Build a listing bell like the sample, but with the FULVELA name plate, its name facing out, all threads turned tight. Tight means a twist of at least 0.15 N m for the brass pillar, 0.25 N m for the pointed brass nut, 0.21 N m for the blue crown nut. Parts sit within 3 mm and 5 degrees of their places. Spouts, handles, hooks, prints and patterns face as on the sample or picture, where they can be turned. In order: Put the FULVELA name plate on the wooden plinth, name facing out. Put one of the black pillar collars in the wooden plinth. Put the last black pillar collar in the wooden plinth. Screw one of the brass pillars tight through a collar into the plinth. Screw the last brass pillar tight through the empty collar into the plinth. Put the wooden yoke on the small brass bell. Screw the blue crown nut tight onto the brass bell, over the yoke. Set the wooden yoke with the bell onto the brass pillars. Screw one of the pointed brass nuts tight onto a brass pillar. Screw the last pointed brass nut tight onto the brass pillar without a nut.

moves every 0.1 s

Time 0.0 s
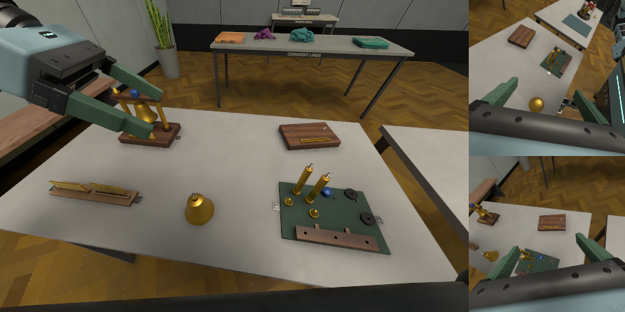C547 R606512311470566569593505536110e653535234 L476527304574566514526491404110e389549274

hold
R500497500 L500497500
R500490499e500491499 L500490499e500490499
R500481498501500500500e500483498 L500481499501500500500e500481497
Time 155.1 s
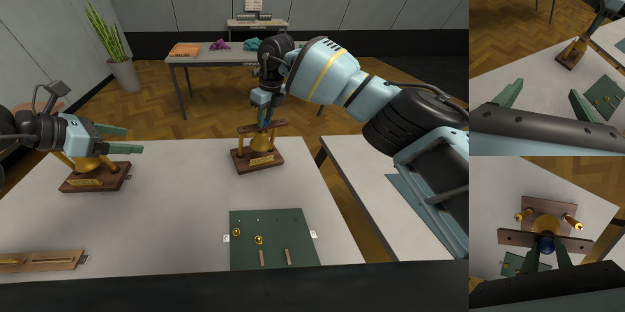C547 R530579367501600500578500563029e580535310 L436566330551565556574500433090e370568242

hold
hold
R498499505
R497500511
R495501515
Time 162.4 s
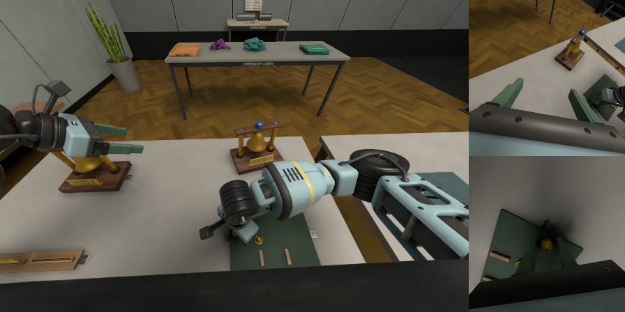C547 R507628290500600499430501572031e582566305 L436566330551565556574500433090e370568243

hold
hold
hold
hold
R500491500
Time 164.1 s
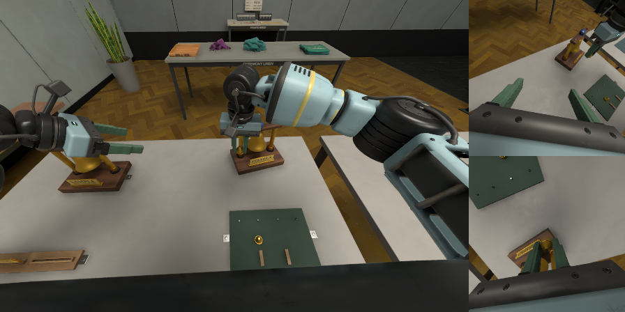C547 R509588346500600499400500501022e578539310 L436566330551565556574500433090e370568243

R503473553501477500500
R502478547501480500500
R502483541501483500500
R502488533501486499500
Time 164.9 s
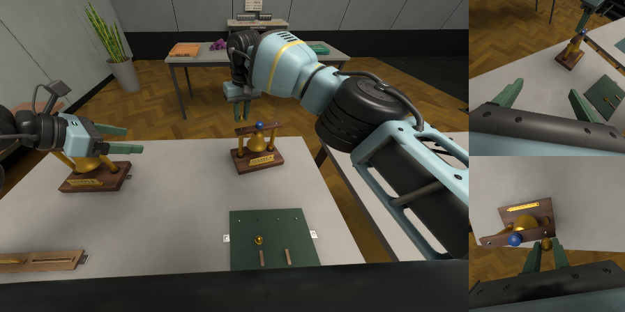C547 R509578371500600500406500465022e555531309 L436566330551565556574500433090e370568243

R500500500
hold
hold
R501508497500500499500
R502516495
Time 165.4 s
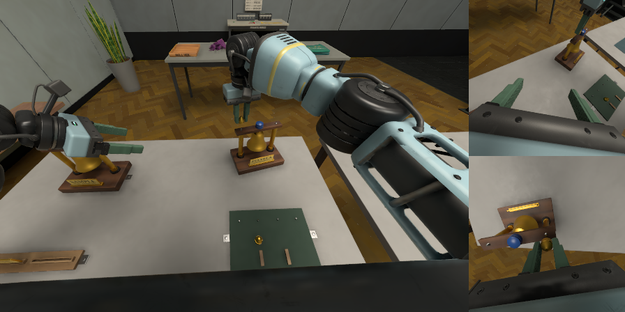C547 R509579371501600500406501465022e556531309 L436566330551565556574500433090e370568243

R502518496499500499500
R501514498
R500511499
R500508499
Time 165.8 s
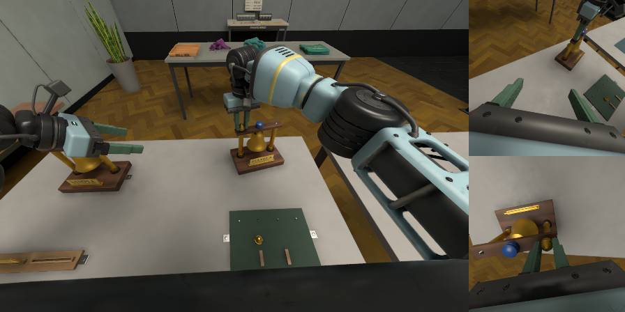C547 R510586369502600499406501465022e558535310 L436566330551565556574500433090e370568243

hold
R500501500
hold
hold
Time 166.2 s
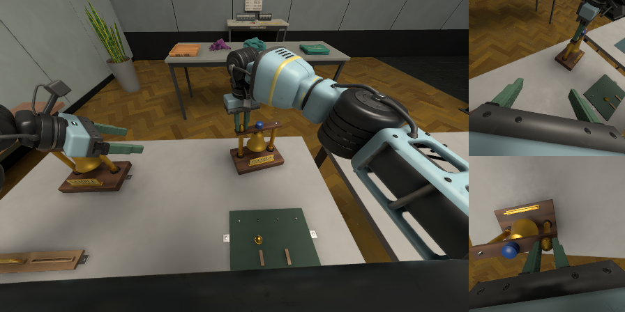C547 R510587369501600500406501465022e558535310 L436566330551565556574500433090e370568243

R500500500500523500507
R500500500500546500500
R500500500501554500500
R500500500501555500500
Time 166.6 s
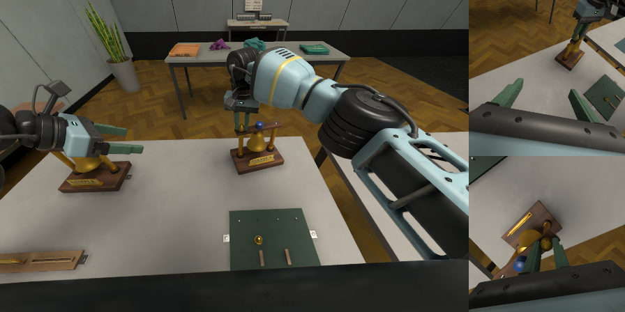C547 R510587369501600500404501529023e558535310 L436566330551565556574500433090e370568243

R499500500500555500500
R499500500500555500500
R499500500501555500500
R499500500501555499500
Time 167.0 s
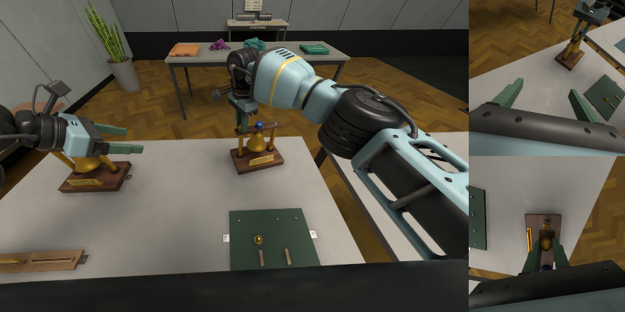C547 R510587369501600499457501590023e558536310 L436566330551565556574500433090e370568243

R499500500500555499500
R499500500501555500500
R499500500501555500500
R499500501500556500500
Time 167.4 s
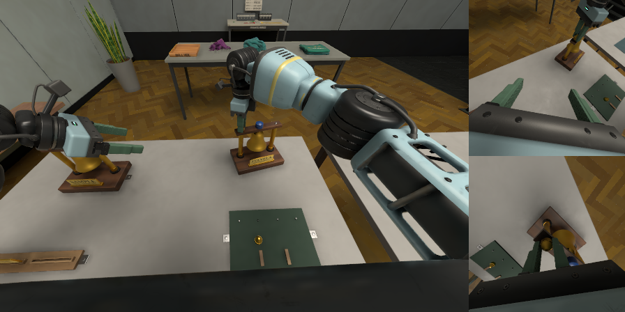C547 R510587369502600499537501593023e558536310 L436566330551565556574500433090e370568243

R499500501501555500500
R499500501501555500500
R499500501501555500500
R499500501501555499500
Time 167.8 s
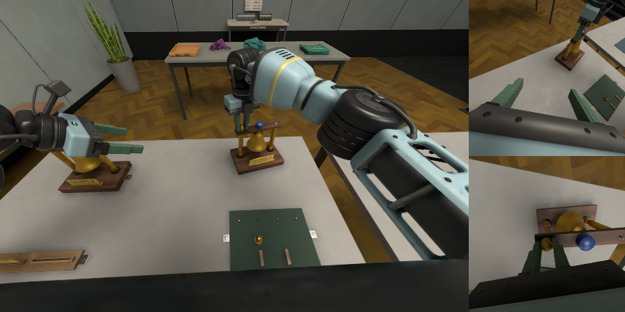C547 R510587369501600498594500535023e558536310 L436566330551565556574500433090e370568243

R499500501501555499500
R499500502501555499500
R500500502501555499500
R500500501501555499500
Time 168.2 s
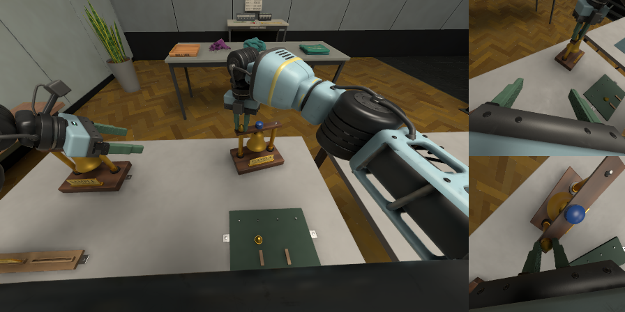C547 R510587369501600498589499455023e558536310 L436566330551565556574500433090e370568243

R500500501501556499500
R500500501501555499500
R500500501501555499500
R500500501501555499500
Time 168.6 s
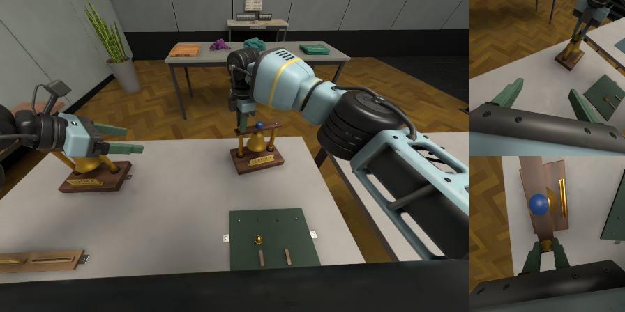C547 R510587369501600499526499404023e558537310 L436566330551565556574500433090e370568243

R500500501500555499500
R500500501500553500500
R500500501501544500500
R500500500500527500510
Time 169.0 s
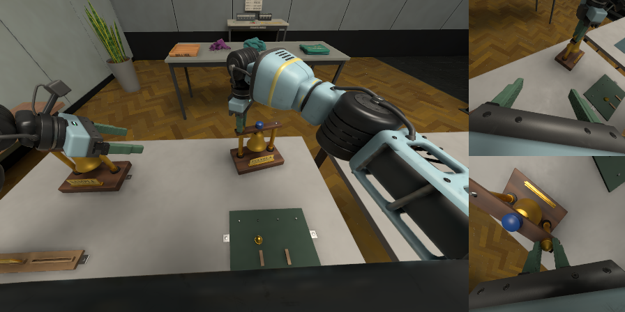C547 R510587369501600499458500409024e558537310 L436566330551565556574500433090e370568243

R500500500500493500509
R500500500500461500500
R500500500500447500500
R500500500500445500500
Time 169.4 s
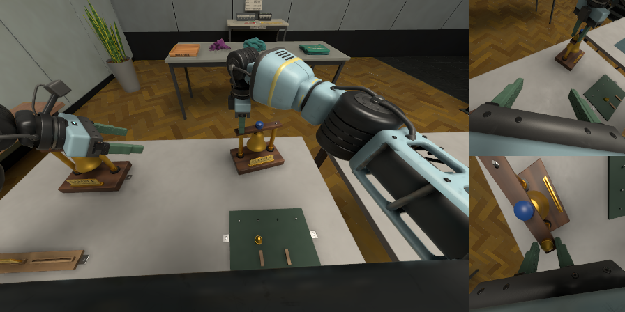C547 R510587369501600499512499401032e558536310 L436566330551565556574500433090e370568243

R500500500500445500500
R500500500500445501500
R500500500499445501500
R501500500499445500500
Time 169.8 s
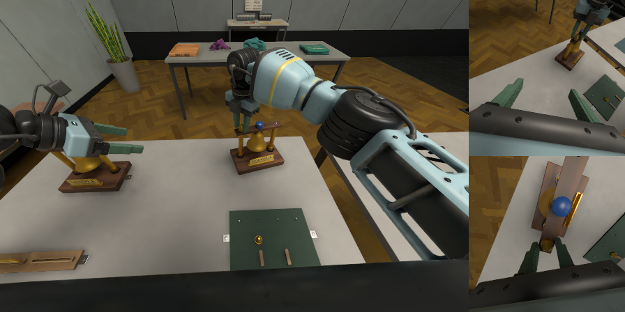C547 R510587369501600499575499434032e558536310 L436566330551565556574500433090e370568243

R500500500500445500500
R500500500500445500500
R500500500500445500500
R500500500500445500500
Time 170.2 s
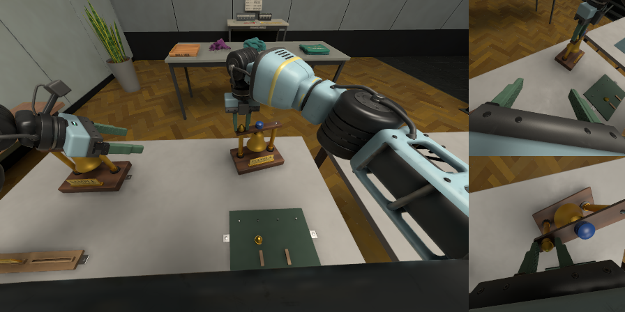C547 R510587369502600499598499520032e558536310 L436566330551565556574500433090e370568243

R500500500500445501500
R500500500499445501500
R500500500499445500500
R500500500500444500500
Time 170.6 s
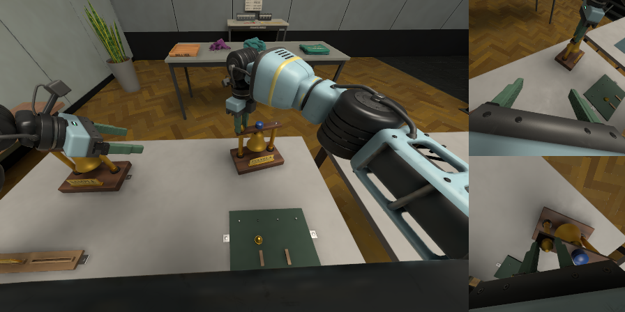C547 R510587369501600499551500586032e558536310 L436566330551565556574500433090e370568243

R500500500500445500500
R500500501500445500500
R500500501499445500500
R500500500499445500500
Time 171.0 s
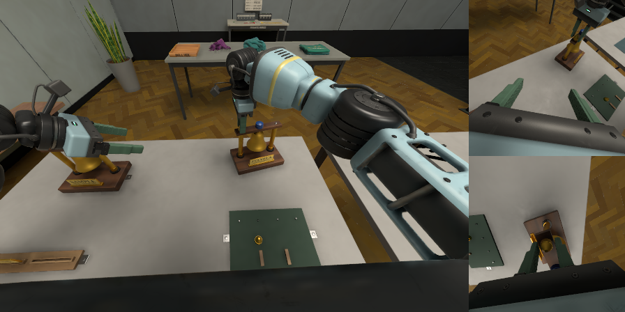C547 R510587369502600499471501596032e557535310 L436566330551565556574500433090e370568243

R500499500500445501500
R500499500500445501500
R500500500500445500500
R500500500499445500500
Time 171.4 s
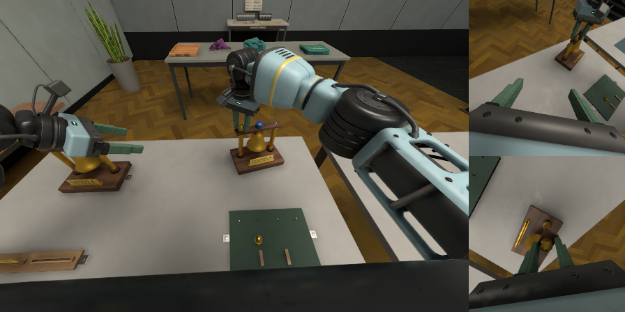C547 R510587369501600500409501543032e558535310 L436566330551565556574500433090e370568243

R500500500499445500500
R500500500500445500500
R500500500500448500500
R500500500499454500500
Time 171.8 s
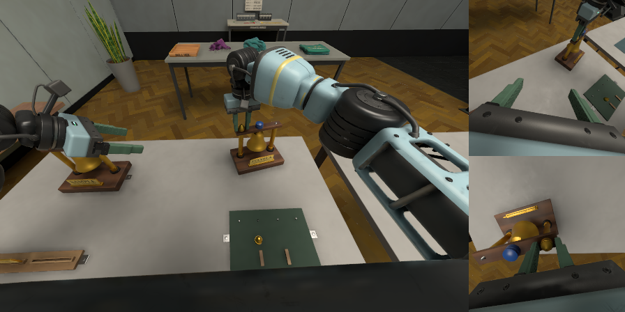C547 R510587369501600500406501465032e558535310 L436566330551565556574500433090e370568243

R500500500499472500500
hold
R500500500
hold
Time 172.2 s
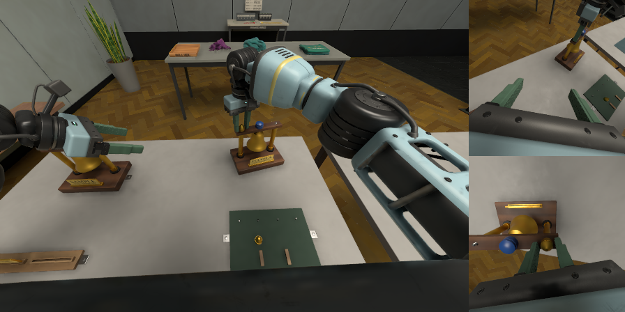C547 R510587369501600499413501451032e558535310 L436566330551565556574500433090e370568243

R500500500500504500488
R500500500501523500500
R500500500501543500500
R500500500500553500500
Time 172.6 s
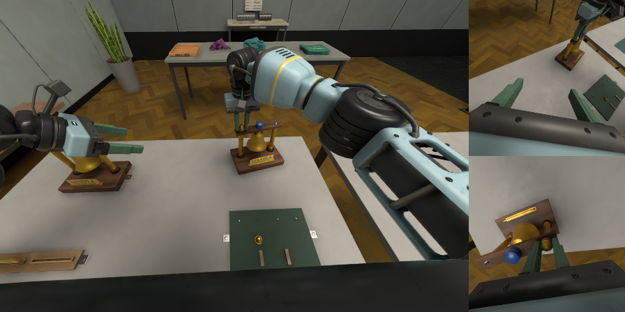C547 R510587369501600499400501492022e558535310 L436566330551565556574500433090e370568243

R500500500500555500500
R500500500501555500500
R499500500501555500500
R499500500500555500500
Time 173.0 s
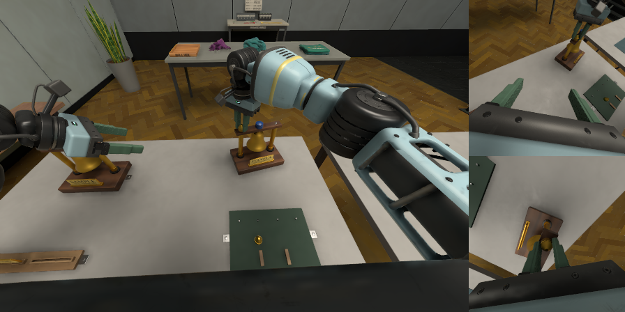C547 R510587369501600500427501568022e558535310 L436566330551565556574500433090e370568243

R499500500500555500500
R499500500500556499500
R499500500500556499500
R499500500501555500500
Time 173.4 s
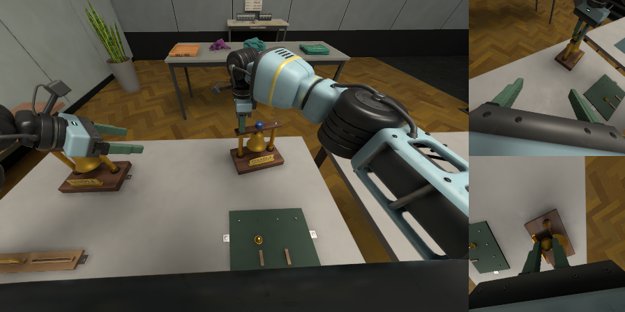C547 R510587369502600499502501600022e558535310 L436566330551565556574500433090e370568243

R499500500501555500500
R499500501501555500500
R499500501501555500500
R499500501501555500500
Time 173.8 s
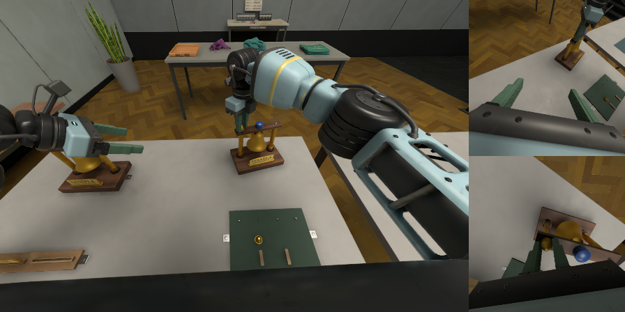C547 R510587369501600499575500566022e558536310 L436566330551565556574500433090e370568243

R499500501501555499500
R499500501501555499500
R499500501501555499500
R499500501501555499500
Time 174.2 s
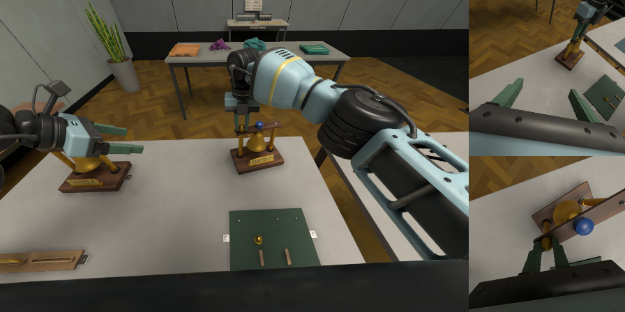C547 R510587369501600498599499490022e558536310 L436566330551565556574500433090e370568243

R500500501501555499500
R500500501501556499500
R500500501501555499500
R500500501501555499500
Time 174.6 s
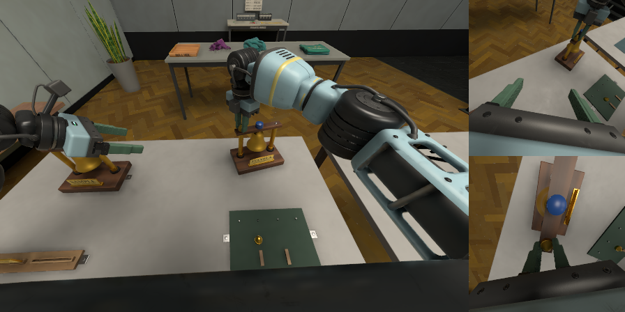C547 R510587369501600499559499420022e558536310 L436566330551565556574500433090e370568243

R500500501501555499500
R500500501501555499500
R500500501500555499500
R500500501500553500500
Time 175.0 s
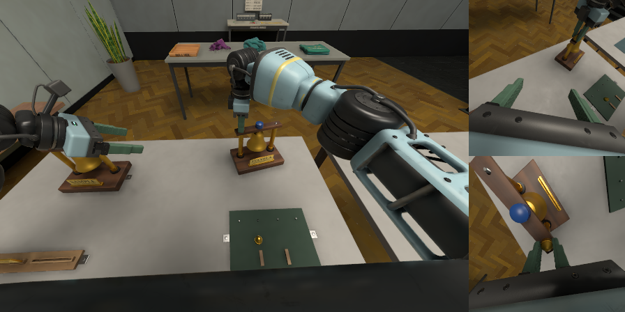C547 R510587369501600499481499402022e558536310 L436566330551565556574500433090e370568243

R500500501501542500509
R500500500500505500500
R500500500500466500500
R500500500500448500500
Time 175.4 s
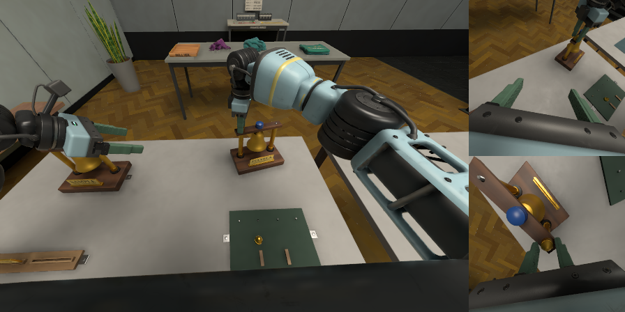C547 R510587369501600499491499400031e558536310 L436566330551565556574500433090e370568243

R500500500500445500500
R500500500500445500500
R500500500500445500500
R500500500499445500500
